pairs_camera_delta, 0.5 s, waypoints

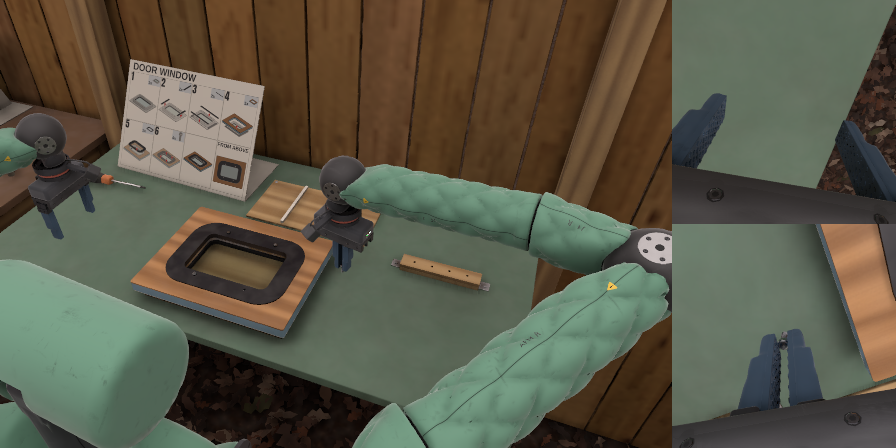R 14 80 1106, 0 76 64, -84 -35 42, 8. L -574 -9 1175, -1 77 64, -36 59 -72, 88. Base. Camera 870, 1 -77 -64

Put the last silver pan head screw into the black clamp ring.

R: position x=-127 y=+13 z=-16 rotation rx=-0.1 ry=-43.2 rz=-36.1 grip=-8 | L: position x=+0 y=+0 z=+0 | base forward=+0 left=+0 turn_left=+0.0
